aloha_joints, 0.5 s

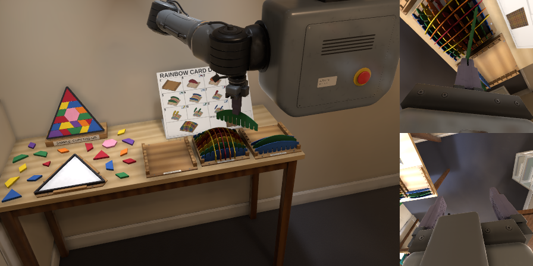R joints -26 135 18 101 -65 36 127, 465 -437 411, 0 0 -100, 0 -100 0, 94. L joints 96 25 -115 115 -67 -4 39, 388 104 175, 0 0 -100, 66 -75 0, 2. Torso joints 655. Base. Camera -777 505 840, 83 -18 -53, -23 -97 -4
[1.677, 0.441, -2.009, 2.001, -1.170, -0.071, 0.678, 0.02, -0.451, 2.361, 0.307, 1.761, -1.135, 0.626, 2.211, 1.00, 0.655, 0.000, 0.000, 0.000]

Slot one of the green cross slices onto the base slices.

[1.766, 0.749, -2.159, 2.052, -1.106, -0.073, -0.289, 0.00, -0.452, 2.362, 0.307, 1.760, -1.135, 0.626, 2.212, 1.00, 0.655, 0.000, 0.000, 0.000]
